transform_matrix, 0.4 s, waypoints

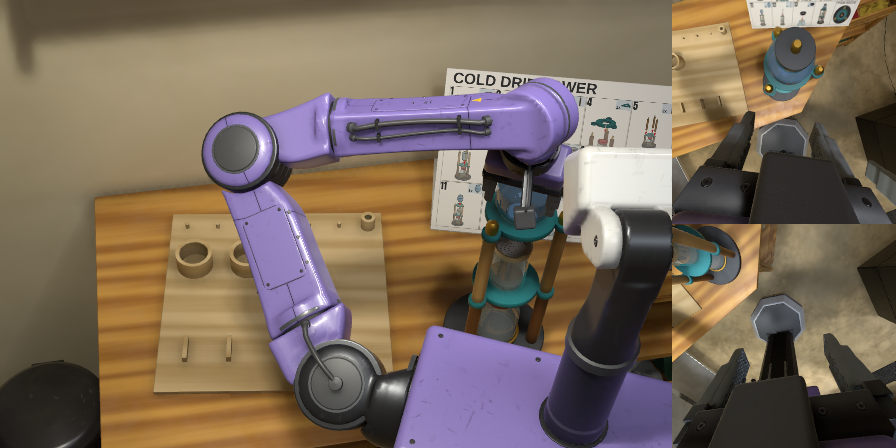R 341 -109 409, 0 0 -100, 0 -100 0, 94. L 402 100 452, 35 -2 -94, -5 -100 0, 70. Base. Camera -529 100 1377, 65 17 -74, 28 -96 2
right matrix: 1.000 -0.001 0.000 0.341 -0.001 -1.000 0.001 -0.109 0.000 -0.001 -1.000 0.409; gripper: 0.094
left matrix: 0.936 -0.051 0.349 0.402 -0.047 -0.999 -0.020 0.100 0.350 0.003 -0.937 0.452; gripper: 0.070
base: 0.000 0.000 0.000

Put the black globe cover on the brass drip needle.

right matrix: 1.000 -0.001 0.001 0.342 -0.001 -1.000 0.000 -0.110 0.001 0.000 -1.000 0.409
left matrix: 0.936 -0.052 0.347 0.392 -0.051 -0.999 -0.012 0.101 0.347 -0.007 -0.938 0.454
